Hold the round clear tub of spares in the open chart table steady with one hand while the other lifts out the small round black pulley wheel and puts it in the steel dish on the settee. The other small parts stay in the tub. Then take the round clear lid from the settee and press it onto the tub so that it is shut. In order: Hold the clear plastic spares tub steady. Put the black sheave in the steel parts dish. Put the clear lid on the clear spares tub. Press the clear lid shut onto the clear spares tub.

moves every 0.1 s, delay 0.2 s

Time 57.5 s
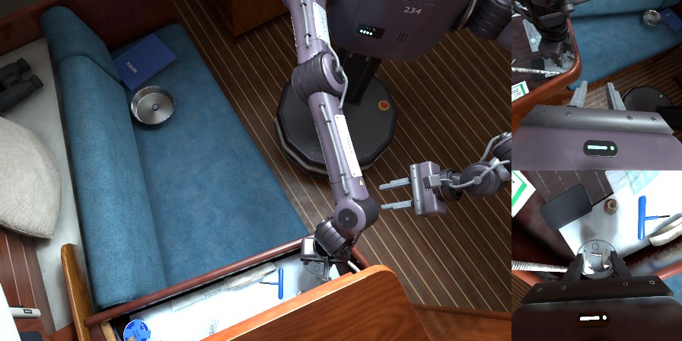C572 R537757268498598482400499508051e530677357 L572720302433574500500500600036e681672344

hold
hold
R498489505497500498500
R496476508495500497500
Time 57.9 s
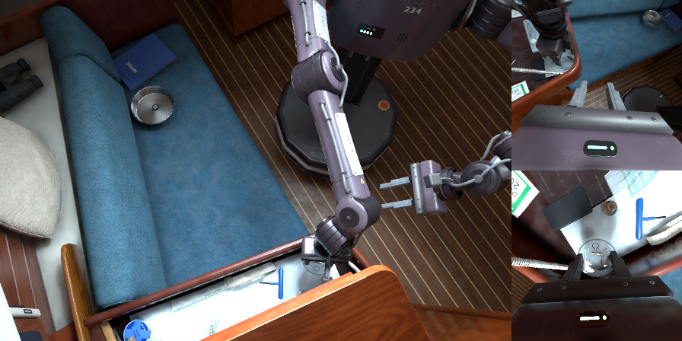C572 R537755268498598482400499508051e530675357 L572719302433574500500500600036e682671344

R491465515
R489467525
R485476536
R481488546
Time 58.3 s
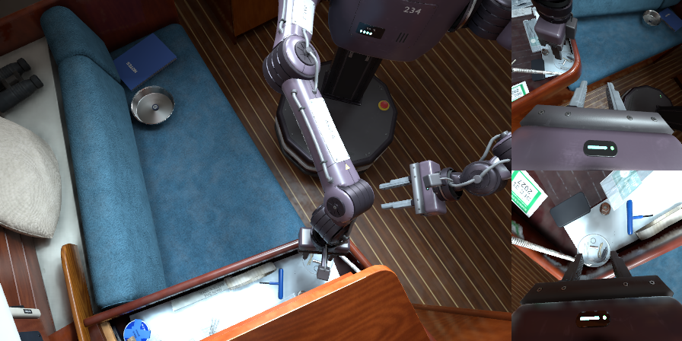C572 R535744272500597477400502508051e515665358 L571719302433574500500500600036e682671344

R478494549
R480496547
R485497537
R490499526
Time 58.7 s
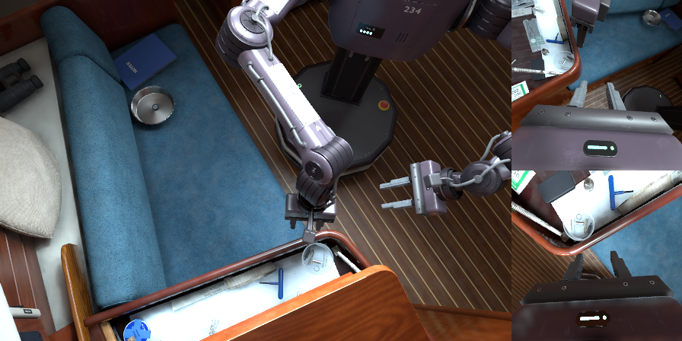C572 R527738291500597477400502508051e492657368 L572719302433574500500500600036e682671344

R495499513
R498500505
R500500502500500500500
hold
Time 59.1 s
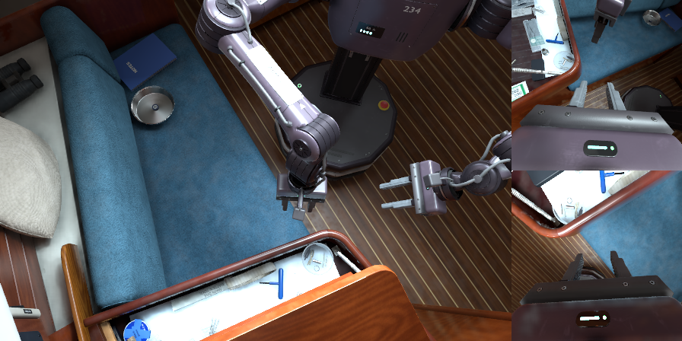C572 R523737300500597477400502508051e482655376 L572719302433574500500500600036e682672344

R500500501
hold
hold
R500500500
R501500499
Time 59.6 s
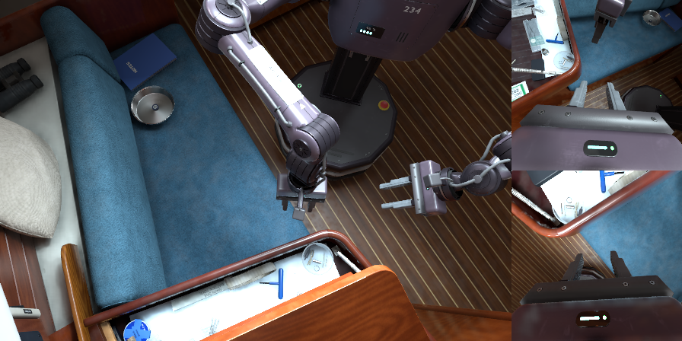C572 R523738300500597477400502508051e482655376 L572719302433574500500500600036e682672344

hold
R500500500
hold
hold
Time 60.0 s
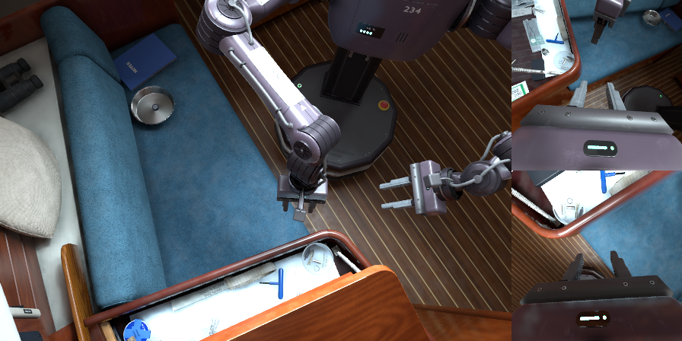C572 R523738299500597477400502508051e482656375 L572719302433574500500500600036e682671344

hold
hold
hold
hold
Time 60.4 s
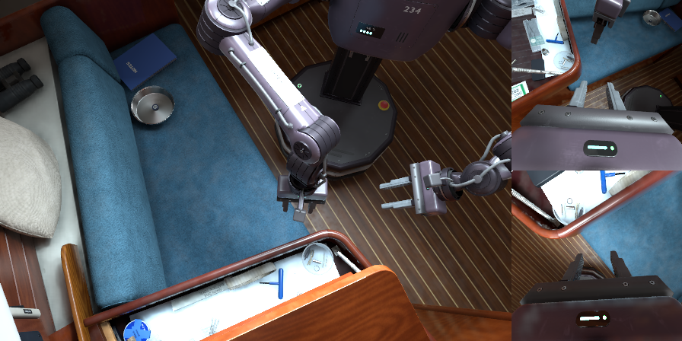C572 R523738299500597477400502508051e482656375 L572719302433574500500500600036e682671344

hold
hold
hold
hold
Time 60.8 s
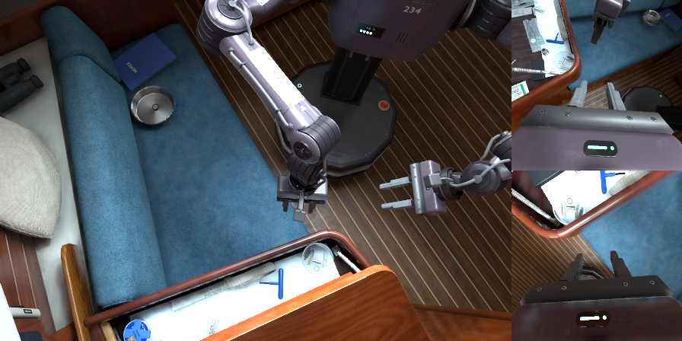C572 R523738299500597477400502508051e482656375 L572719302433574500500500600036e682671344

done
